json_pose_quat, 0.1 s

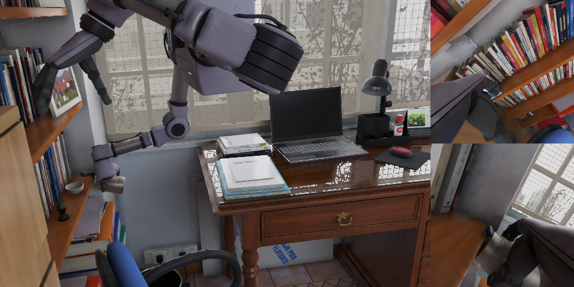R 383 -452 802, 12 -45 -89, -23 -88 41, 66, tips 15 5 125, 24 85 126, 5 86 126, -14 87 122, -36 84 109. L 381 347 1328, 0 0 -100, -100 0 0, 96, tips 15 12 123, 26 -105 124, 5 -106 125, -16 -106 122, -40 -102 103. Base. Camera 320 1127 1490, -25 -91 -34, -96 29 -5
{"right": {"position": [0.383, -0.452, 0.802], "rotation": [0.222, 0.966, -0.099, 0.083], "gripper": 0.066, "thumb": [0.015, 0.005, 0.125], "index": [0.024, 0.085, 0.126], "middle": [0.005, 0.086, 0.126], "ring": [-0.014, 0.087, 0.122], "little": [-0.036, 0.084, 0.109]}, "left": {"position": [0.381, 0.347, 1.328], "rotation": [0.000, 0.707, -0.707, 0.000], "gripper": 0.096, "thumb": [0.015, 0.012, 0.123], "index": [0.026, -0.105, 0.124], "middle": [0.005, -0.106, 0.125], "ring": [-0.016, -0.106, 0.122], "little": [-0.040, -0.102, 0.103]}, "base": [0.000, 0.000, 0.000]}

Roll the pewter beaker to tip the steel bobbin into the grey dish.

{"right": {"position": [0.383, -0.453, 0.801], "rotation": [0.222, 0.965, -0.102, 0.096], "gripper": 0.051, "thumb": [0.016, 0.037, 0.121], "index": [0.023, 0.072, 0.125], "middle": [0.006, 0.077, 0.125], "ring": [-0.013, 0.082, 0.122], "little": [-0.037, 0.083, 0.109]}}
